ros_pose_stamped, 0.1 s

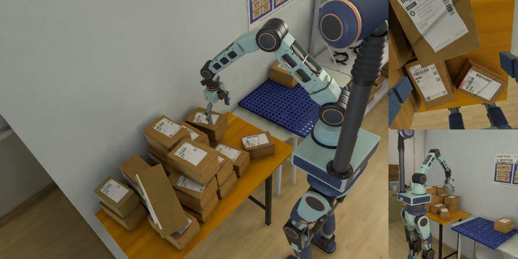R 552 112 1002, 1 -8 -100, 15 -99 8, 138. Base. Camera -325 888 2027, 60 -41 -68, -68 -72 -16
pose: {position: {x: 0.5522, y: 0.1123, z: 1.0020}, orientation: {x: 0.996, y: 0.073, z: 0.003, w: 0.042}}
gripper: {position: 0.1380}
base: {forward: 0.0000, left: 0.0000, turn_left: 0.000}

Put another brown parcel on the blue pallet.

pose: {position: {x: 0.5619, y: 0.1140, z: 1.0160}, orientation: {x: 0.995, y: 0.099, z: 0.001, w: 0.009}}
base: {forward: -0.0001, left: -0.0001, turn_left: 0.000}
